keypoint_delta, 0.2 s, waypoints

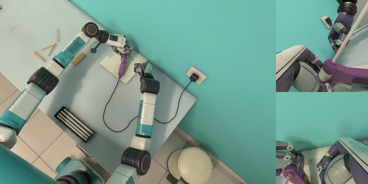R 51 914 484, -68 53 51, 72 33 61, 0, tips 22 45 80, 18 50 119, 6 36 87, -9 31 78, -20 32 71. L -3 909 552, 41 91 -8, -91 42 7, 30, tips 15 -23 123, 21 -68 123, 3 -67 123, -13 -62 120, -28 -62 108. Camera 1001, 7 94 34, 100 -7 0

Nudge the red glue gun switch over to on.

R497503502t500500501i500500501m500500501r500500500l500500500 L500500500492505500509497499t500505499i500494500m500493500r501495499l500490500
